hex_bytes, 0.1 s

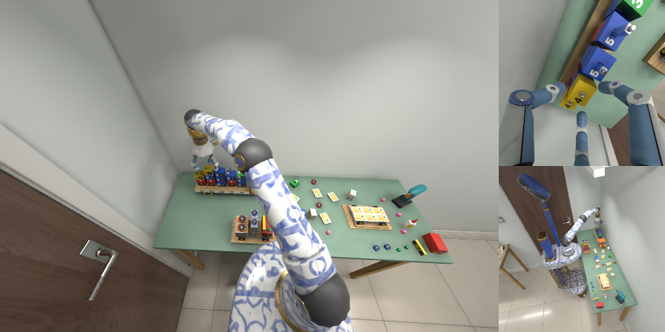R -199 599 527, 1 100 -3, -5 -3 -100, 58, tips 0 -36 146, 32 18 146, -32 18 146. Base. Camera 800, 0 75 66, 100 0 0

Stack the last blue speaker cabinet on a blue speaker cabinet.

80D8087518008008009528007F07FF80880C8017FC80C801800800800
